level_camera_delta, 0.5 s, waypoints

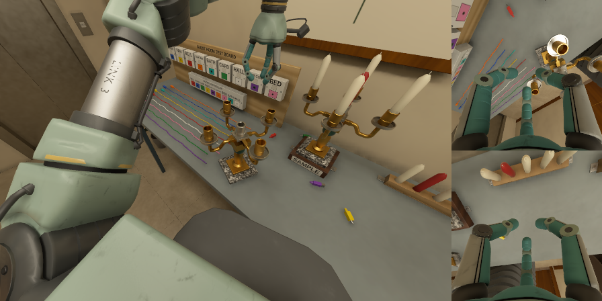R 593 290 148, 6 99 9, 7 8 -99, 35, tips 0 -25 147, 22 13 147, -22 13 146. L 107 187 489, -3 100 -1, 50 1 -86, 36, tips 0 26 147, 22 -13 146, -22 -13 147. Base. Camera 498, 0 73 68, 100 0 0

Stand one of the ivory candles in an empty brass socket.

R635543499503520499501t500500499i500500500m500500500 L500500500501500500501t500499500i499500500m501500500 B500500500
